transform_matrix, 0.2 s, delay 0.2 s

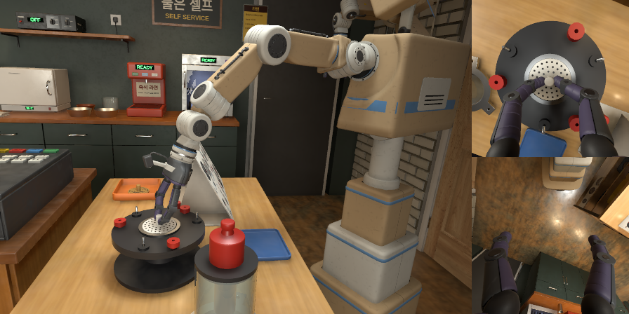R 385 -139 474, 0 0 -100, 0 100 0, 126, tips 0 -74 146, 0 74 147. L 67 850 130, 2 37 -93, 100 -6 0, 10, tips 0 12 145, 0 -15 146. Base. Camera -589 1095 480, 79 -55 -27, -56 -82 4
right matrix: -1.000 0.000 -0.002 0.385 0.000 1.000 -0.002 -0.139 0.002 -0.002 -1.000 0.474; gripper: 0.126; thumb: 0.000 -0.074 0.146; index: 0.000 0.074 0.147
left matrix: 0.053 0.998 0.019 0.067 0.926 -0.056 0.373 0.850 0.374 -0.003 -0.928 0.130; gripper: 0.010; thumb: 0.000 0.012 0.145; index: 0.000 -0.015 0.146
base: 0.000 0.000 0.000

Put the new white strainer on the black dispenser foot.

right matrix: -1.000 0.000 -0.001 0.385 0.000 1.000 -0.002 -0.139 0.001 -0.002 -1.000 0.474
left matrix: 0.053 0.998 0.019 0.067 0.926 -0.056 0.374 0.850 0.374 -0.003 -0.927 0.122; gripper: 0.000; thumb: 0.000 -0.001 0.140; index: 0.000 0.003 0.138
